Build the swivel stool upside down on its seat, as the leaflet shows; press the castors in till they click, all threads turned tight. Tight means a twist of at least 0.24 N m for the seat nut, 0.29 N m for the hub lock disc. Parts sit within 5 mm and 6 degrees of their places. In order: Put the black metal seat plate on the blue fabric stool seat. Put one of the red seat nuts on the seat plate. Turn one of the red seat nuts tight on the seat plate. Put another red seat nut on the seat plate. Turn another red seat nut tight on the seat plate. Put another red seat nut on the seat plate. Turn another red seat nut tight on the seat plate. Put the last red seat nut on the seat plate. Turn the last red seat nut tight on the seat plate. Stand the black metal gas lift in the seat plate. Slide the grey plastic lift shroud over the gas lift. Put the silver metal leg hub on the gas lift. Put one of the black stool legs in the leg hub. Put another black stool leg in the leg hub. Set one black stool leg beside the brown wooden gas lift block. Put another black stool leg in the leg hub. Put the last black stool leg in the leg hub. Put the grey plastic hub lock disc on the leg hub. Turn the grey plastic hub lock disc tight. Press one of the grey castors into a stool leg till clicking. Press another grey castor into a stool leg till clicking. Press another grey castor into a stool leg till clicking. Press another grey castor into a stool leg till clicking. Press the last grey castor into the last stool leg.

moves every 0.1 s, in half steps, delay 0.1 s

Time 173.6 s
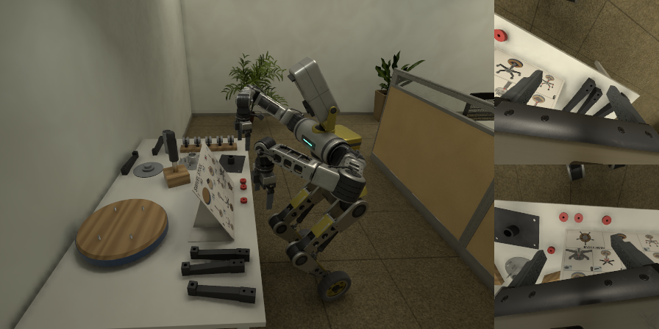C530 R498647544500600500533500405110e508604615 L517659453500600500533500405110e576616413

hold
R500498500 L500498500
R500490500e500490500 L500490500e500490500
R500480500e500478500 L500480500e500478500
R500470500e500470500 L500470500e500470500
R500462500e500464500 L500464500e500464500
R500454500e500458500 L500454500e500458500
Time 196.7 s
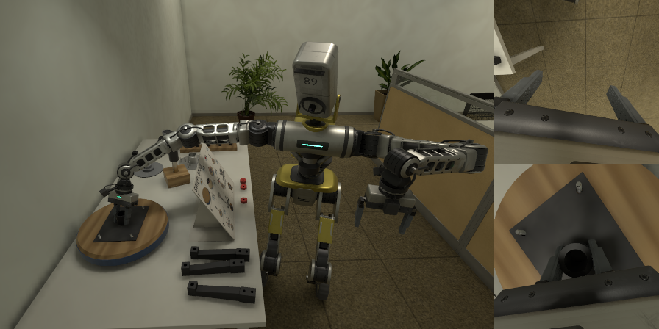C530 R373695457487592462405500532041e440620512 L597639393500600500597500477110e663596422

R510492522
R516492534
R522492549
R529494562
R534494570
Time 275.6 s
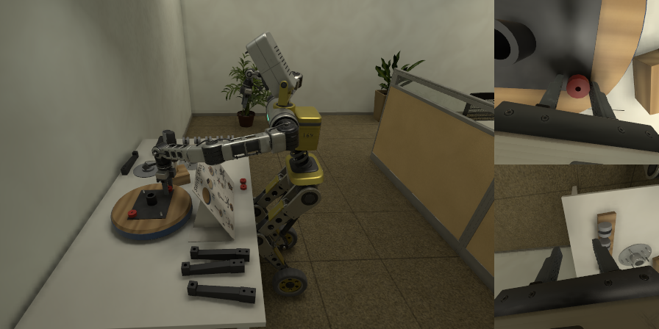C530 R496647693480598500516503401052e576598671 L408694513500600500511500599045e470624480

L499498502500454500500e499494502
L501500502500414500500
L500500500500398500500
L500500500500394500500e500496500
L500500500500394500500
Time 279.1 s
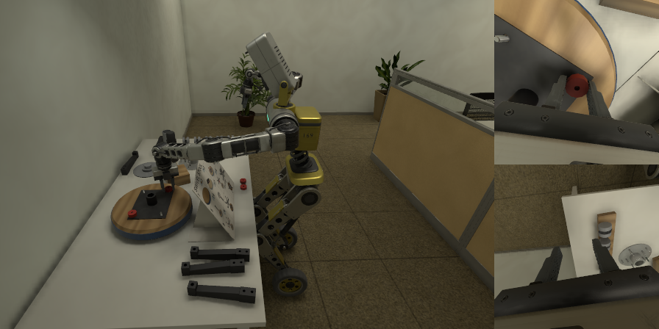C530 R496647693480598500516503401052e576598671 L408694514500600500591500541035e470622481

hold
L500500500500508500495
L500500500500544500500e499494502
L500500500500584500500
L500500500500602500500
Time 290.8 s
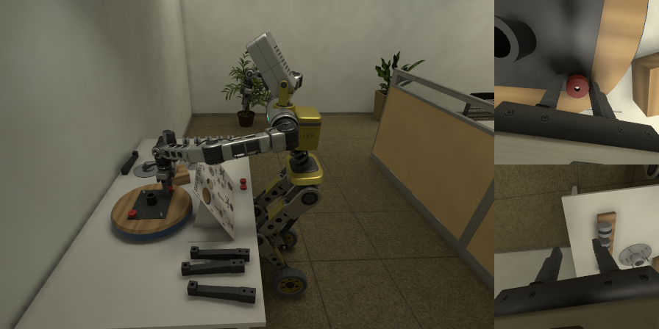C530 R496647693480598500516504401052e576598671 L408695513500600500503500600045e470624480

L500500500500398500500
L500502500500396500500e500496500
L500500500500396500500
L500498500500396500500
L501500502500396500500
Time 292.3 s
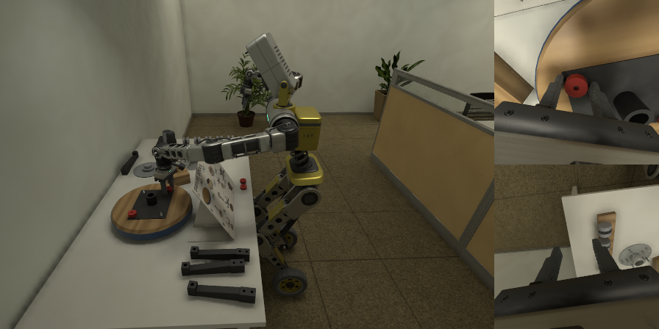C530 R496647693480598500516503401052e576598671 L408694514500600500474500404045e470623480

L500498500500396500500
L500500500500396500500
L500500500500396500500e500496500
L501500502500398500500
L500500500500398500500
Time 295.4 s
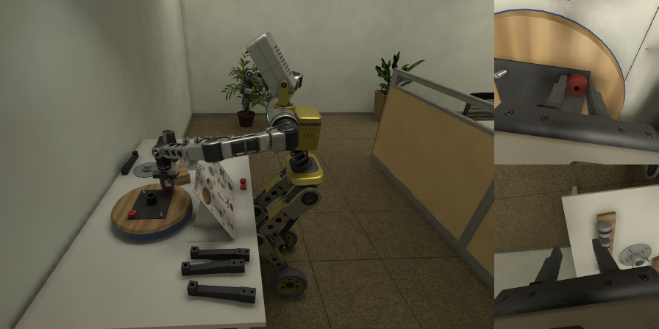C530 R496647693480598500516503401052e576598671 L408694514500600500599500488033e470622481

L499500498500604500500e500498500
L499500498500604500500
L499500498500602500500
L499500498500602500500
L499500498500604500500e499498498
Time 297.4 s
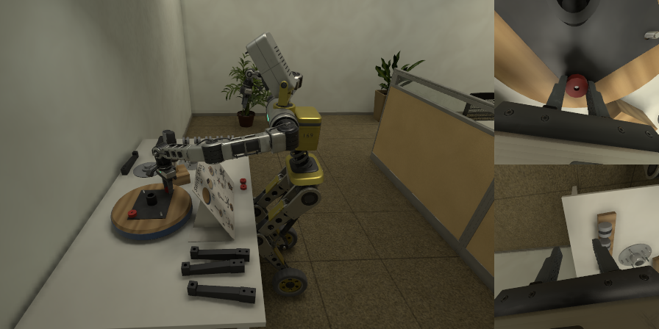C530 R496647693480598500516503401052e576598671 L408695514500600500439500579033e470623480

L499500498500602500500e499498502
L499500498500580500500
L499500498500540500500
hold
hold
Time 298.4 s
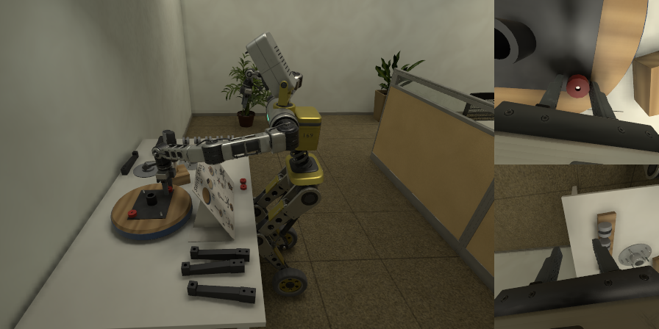C530 R496647693480598500516503401052e576598671 L408695513500600500509500600045e470624480

L501500502500456500500
L501500502500418500500
L500500500500400500500e501496498
L500500500500396500500
L500500500500396500500
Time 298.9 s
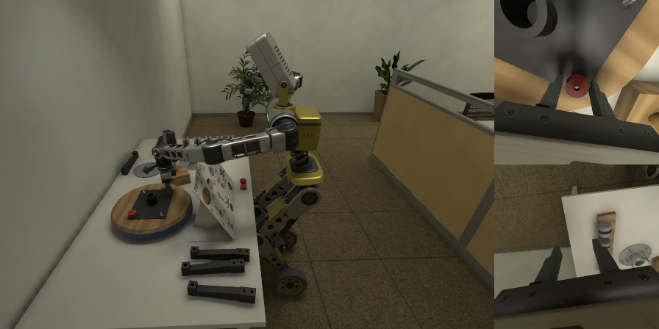C530 R496647693480598500516503401052e576598671 L408695514500600500459500591045e470624480

L500500500500396500500
L500500500500396500500e500494500
L500500500500398500500
L500500500500398500500
L500502500499396498500
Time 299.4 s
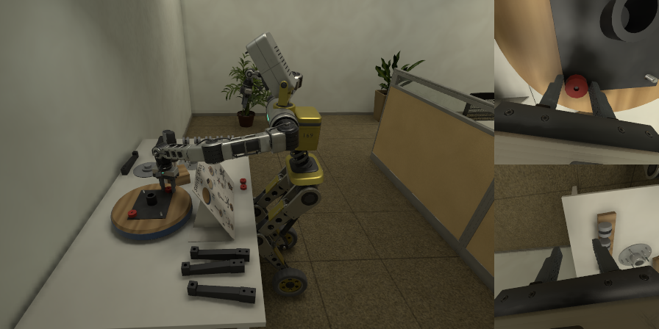C530 R496647693480598500516503401052e576598671 L408695514499600500401499517045e470623480

L500500500500396500500e499496502
L500500500500396500500
L500498500500396500500
L502502499500398500500
L500500500500398500500e500494500
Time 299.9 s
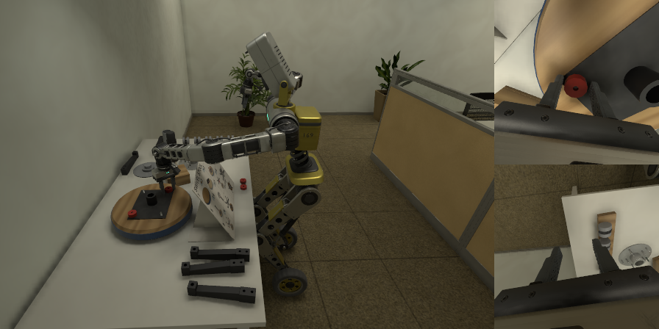C530 R496647693480598500516503401052e576598671 L408695513500600500432500427045e470623480

L500500500500396500500
L500498500500396500500
L500500500500396500500
L500500500500396500500e502494499
L501500502500398500500
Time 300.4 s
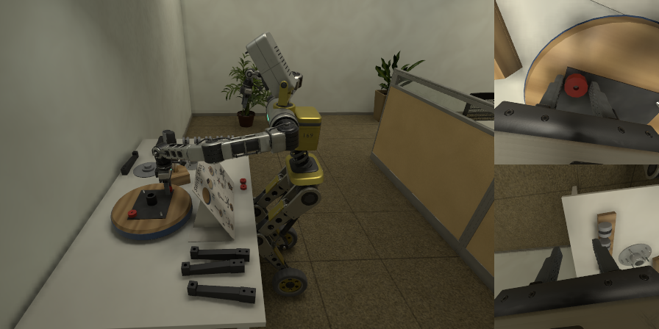C530 R496647693480598500516503401052e576598671 L408695513500600500523500403045e470623481

L500500500500398500500
L500500500500396500500
L500500500500396500500e500496500
L500500500500396500500
L500500500501396502500
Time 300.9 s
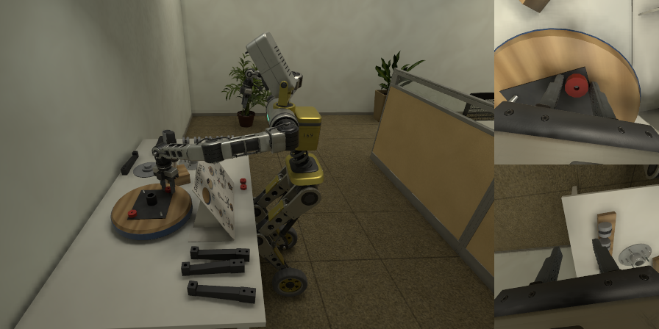C530 R496647693480598500516504401052e576598671 L408695513501600500593499464045e470622481

L500500500501396502500e498494499
L500500500500398500500
L498498501500404500500
L500502500500440500500
L500500500500478500500
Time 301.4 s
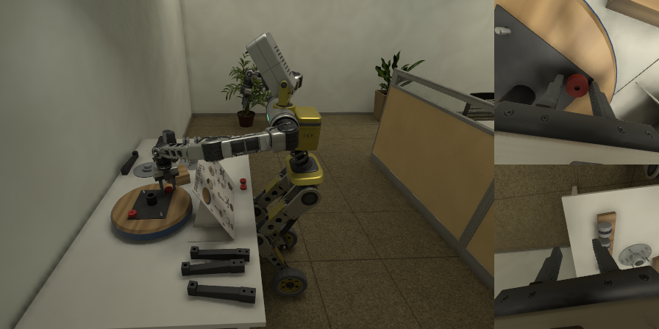C530 R496647693480598500516503401052e576598671 L408695514500600500583500556045e470622481

L500500500
hold
L500500500500502500495
hold
L500500500500500500495
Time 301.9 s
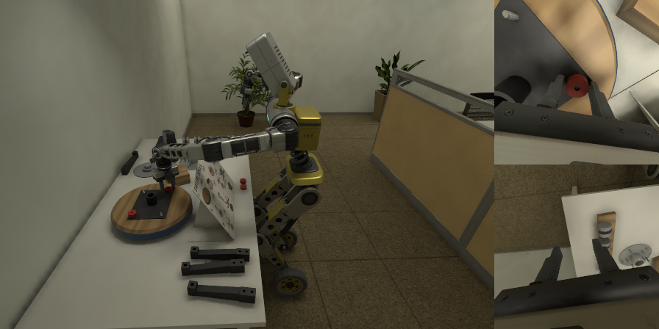C530 R496647693480598500516503401052e576598671 L408695514500600500577500564040e470622481

hold
L500500500500500500495
hold
L499500498500508500500
L499500498500544500500
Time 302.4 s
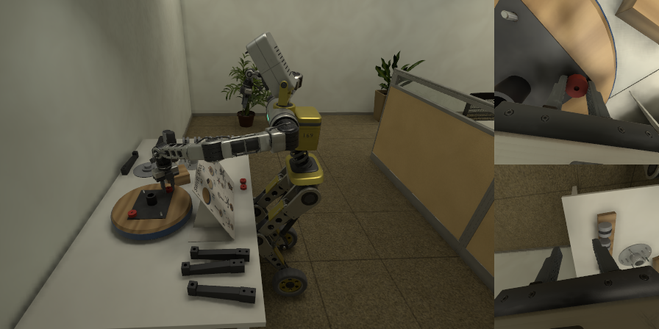C530 R496647693480598500516503401052e576598671 L408695514500600500577500564033e470622481

L499500498500582500495
L499500498500598500500e500496500
L499500498500602500500
L499500498500604500500
L499500498500604500500
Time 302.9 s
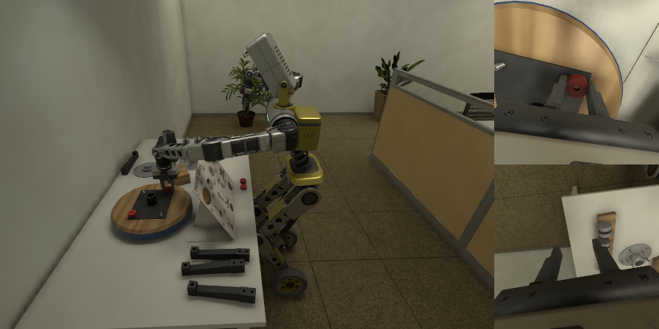C530 R496647693480598500516503401052e576598671 L408695514500600500600500498033e470622481

L499500498500602500500
L499500498500602500500e500496500
L499500498500604500500
L499500498500604500500
L499500498500602500500
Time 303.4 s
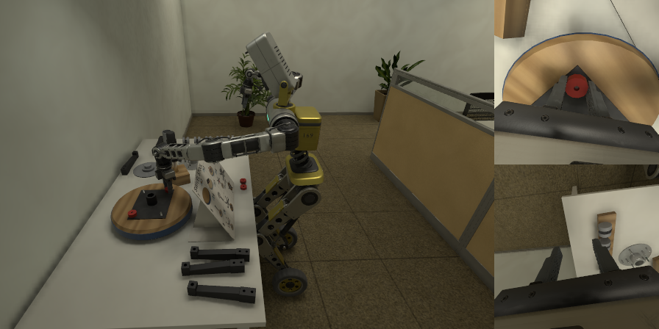C530 R496647693480598500516503401052e576598671 L408695514500600500554500416033e470623481

L499500498500602500500e501498498
L499500498500604500500
L499500498500604500500
L499500498500602500500
L499500498500602500500e500494500
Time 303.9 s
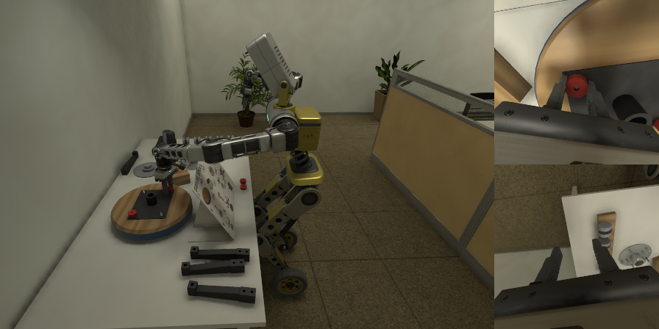C530 R496647693480598500516503401052e576598671 L408695514500600500461500408033e470623480

L499500498500604500500
L499500498500604500500
L499500498500602500500
L499500498500602500500
L499500498500602500500
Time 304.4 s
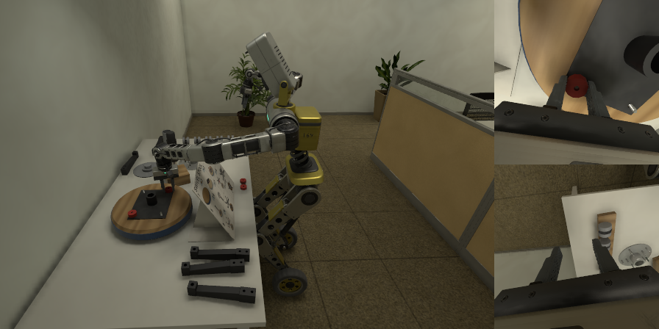C530 R496647693480598500516503401052e576598671 L408695514500600500402500481033e470623480

L499500498500604500500e498496501
L499500498500604500500
L499500498500596500500
L499500498500562500500
L500500500500526500500
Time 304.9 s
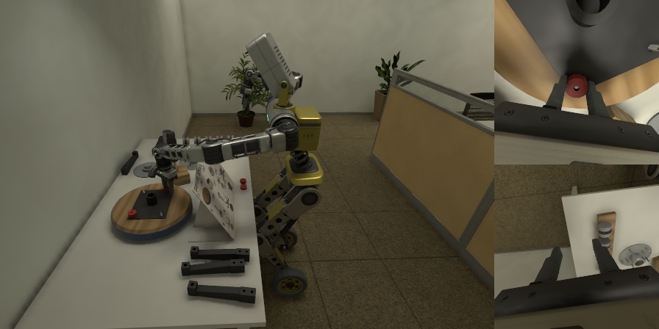C530 R496647693480598500516503401052e576598671 L408695514500600500426500568033e470624480

hold
hold
L502500499500504500519
hold
L500500500
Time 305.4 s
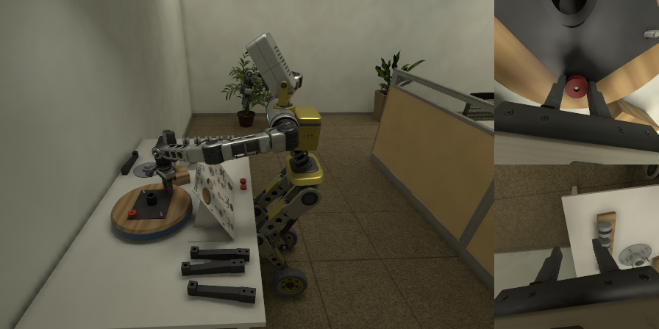C530 R496647693480598500516503401052e576598671 L408695514500600500433500575051e470624480

hold
hold
hold
L500464500500502500500
L504426501500504500500
L513404503500508500500e503442472
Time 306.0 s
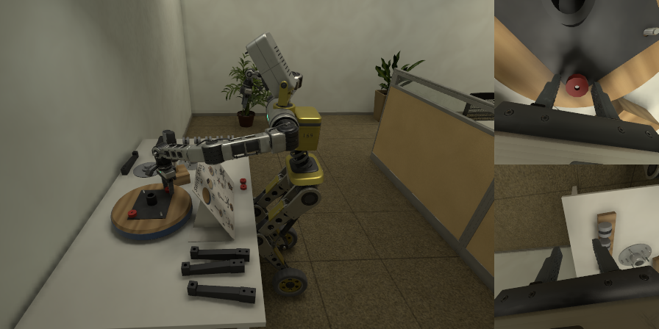C530 R496647693480598500516503401052e576598671 L408692514500600500435500576053e470623479

L524402504500514500500
L530400504500516500500
L535400505499516498500
L537400509499516498500
L542404510500516500500e513448480
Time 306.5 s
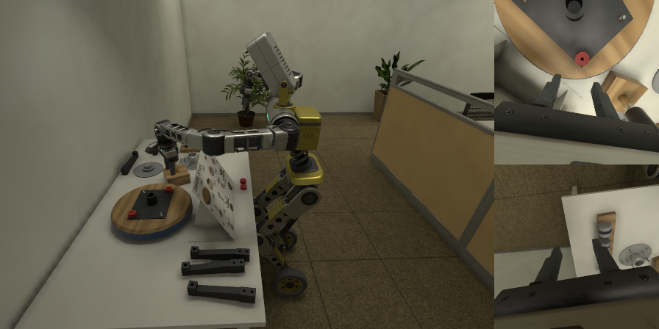C530 R496647693480598500516503401052e576598671 L414665515500600500444500583053e472608471

L549412512500516500500e517450479
L560418517499516498500e519456478
L573432524499516498500
L584446527499516498500
L591464532499516498500
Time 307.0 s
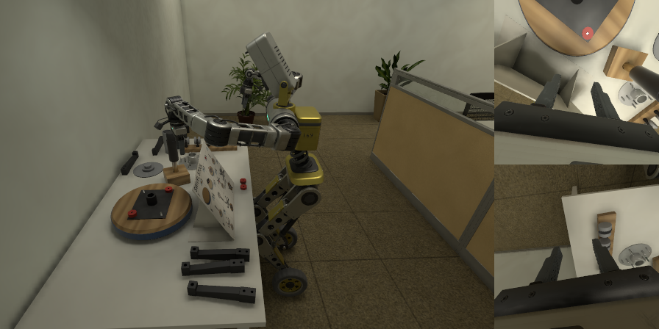C530 R496647693480598500516503401052e576598671 L430641519499600500458500591053e477596465

L594480535502516499500
L597498536502516499500e511490487
L596514534499516498500e505494495
L594534533499516498500e499502498
L589548532501516498500
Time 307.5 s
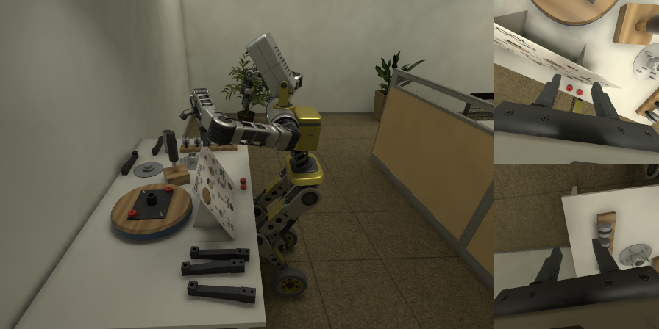C530 R496647693480598500516503401052e576598671 L456637528499600500473500596053e480592461

L582562530501516498500
L576570527501516498500
L568578523500516500500
L563582520500516500500e482530526
L559584519501518498500e482534526
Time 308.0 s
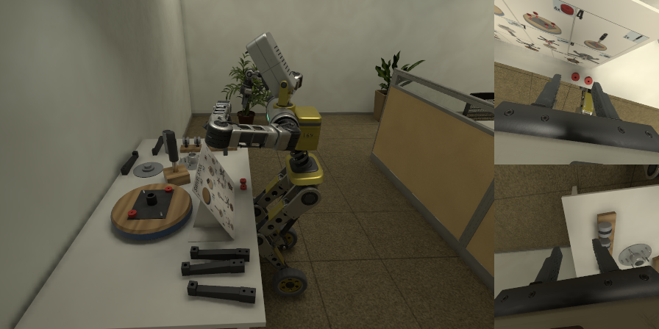C530 R496647693480598500516503401052e576598671 L478655536500600500488500599053e477598464

L557586518502518499500
L557586518500516500500
L557586518500514500500
L545590515500514500500
L532588510500512500500
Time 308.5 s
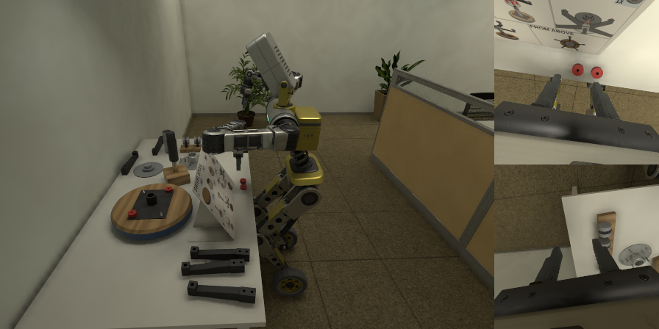C530 R496647693480598500516503401052e576598671 L494679541500600500503500600053e471610474

L516556504
hold
hold
hold
L500500500
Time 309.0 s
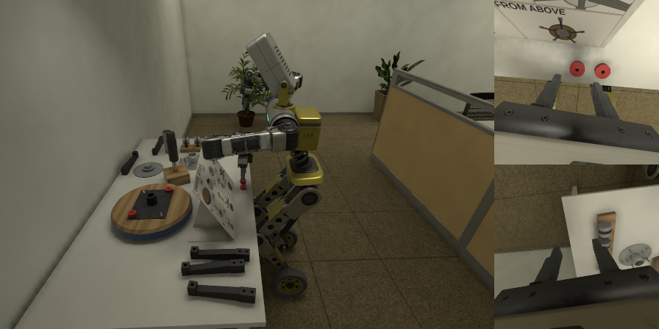C530 R496647693480598500516503401052e576598671 L498691542500600500508500600053e470618478

hold
L500518500500506500500
L499552502500514500500
L501570502500516500500
L500566500500512500500
L500556500
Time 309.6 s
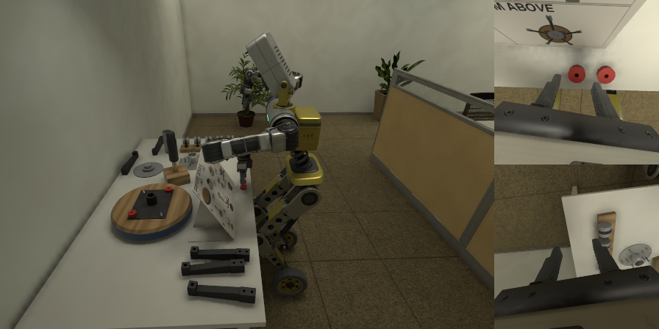C530 R496647693480598500516503401052e576598671 L498700543500600500516500599053e470624480

L500548500
L500534500
L500514500
hold
hold
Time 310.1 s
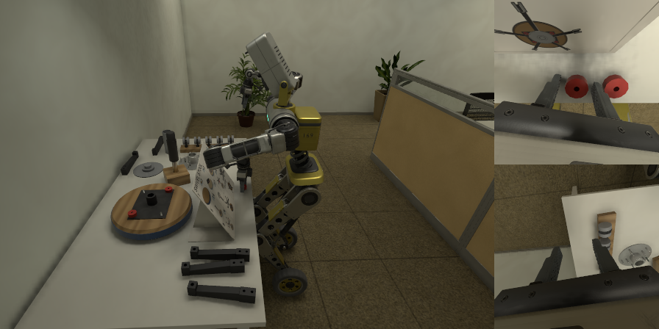C530 R496647693480598500516503401052e576598671 L498711542500600500519500598053e471630481

L500500500500500500495
hold
L500500500500500500495
L500500500500500500495
L500500500500500500495
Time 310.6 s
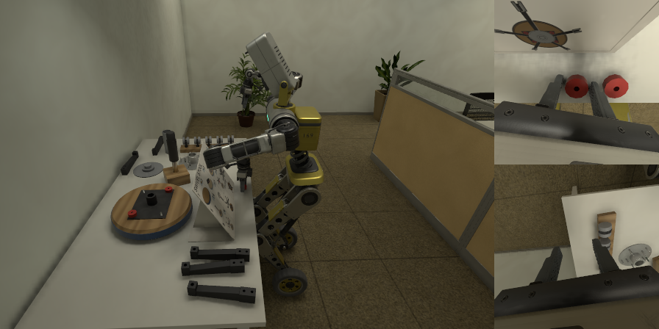C530 R496647693480598500516503401052e576598671 L498711542500600500519500598043e471630481

L500500500500500500495
L500500500500500500495
L500500500500500500495
L500500500500500500495
hold
L500500500500500500495
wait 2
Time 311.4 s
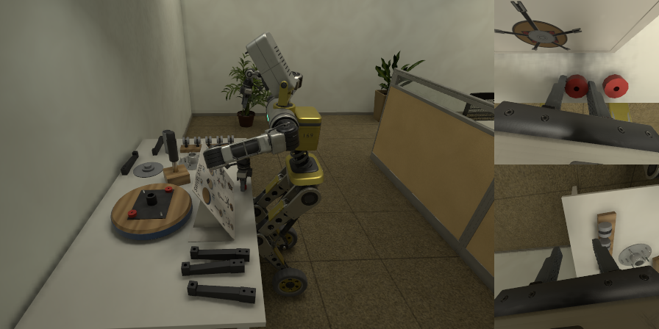C530 R496647693480598500516503401052e576598671 L498711542500600500519500598035e471630481

L500464500500494500500
L500426500500486500500
L500410500500466500500e494450485
L500406500500448500500e496452486
L500404500500440500500e499456488
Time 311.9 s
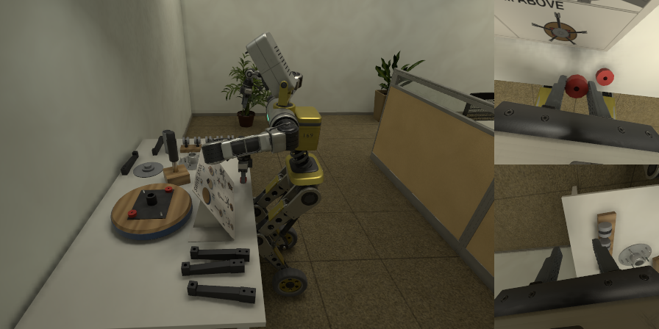C530 R496647693480598500516503401052e576598671 L498695542500600500500500600035e470623479

L500404500499438498500e499452490
L500404500499436498500
L500404500500436500500
L498404499500438500500
L495404497499438498500
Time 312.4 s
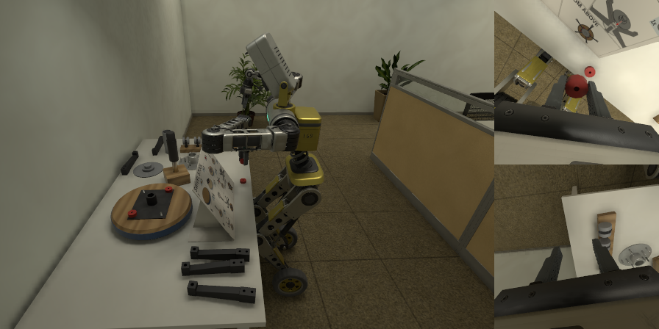C530 R496647693479598500516503401052e576599671 L498669542499600500444499583035e470609476

L487406491499436498500
L479410483500436500500
L468416473500438500500
L460424465500438500500
L447438456500438500500e535468445
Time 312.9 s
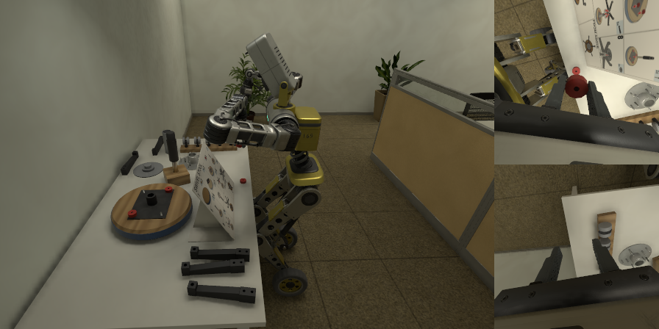C530 R496647693480598500516503401052e576598671 L492644537500600501407499537035e475595468

L437450449500438500500e536478443
L431464444500438500500e535492445
L430478440498438501500e533500452
L428488439498438501500
L426492439500438500500
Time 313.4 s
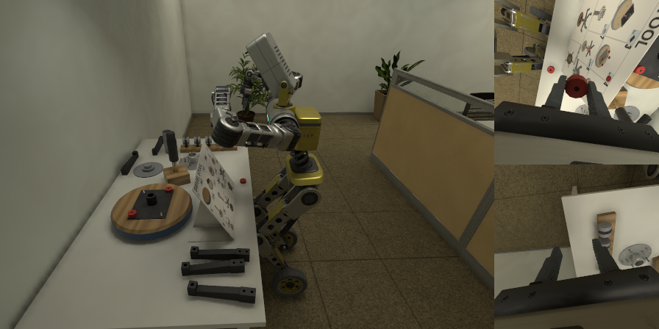C530 R496647693480598500516503401052e576598671 L474633522500600500403500478035e485591453

L425498437500438500500
L427500437498438501500
L426500439498440501500
L426500439501440502500e511502487
L426500439501438502500e508498492
